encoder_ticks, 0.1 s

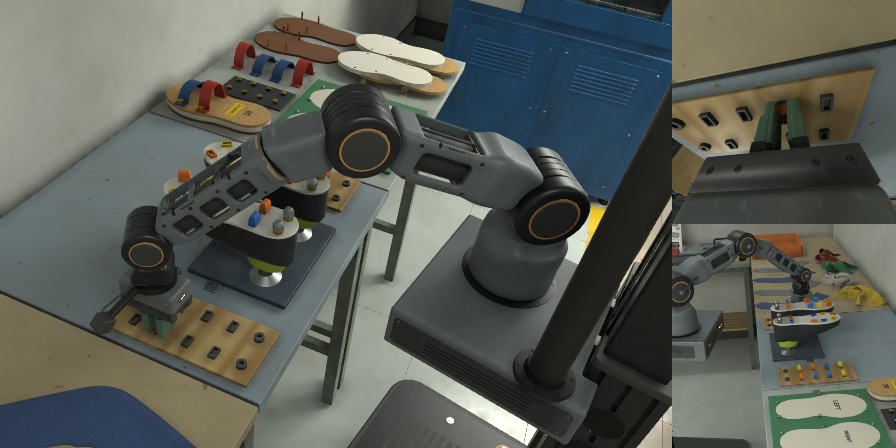R joints -42 63 66 0 51 121, 491 383 28, -1 0 -100, 98 19 -1, 11. Torso joints 546. Base. Camera -41 811 830, 36 -67 -65, -83 -55 10
1575,2762,2805,2049,2630,3421,11,546,0,0,2048

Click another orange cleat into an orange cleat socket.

1575,2755,2808,2049,2634,3421,0,546,0,0,2048
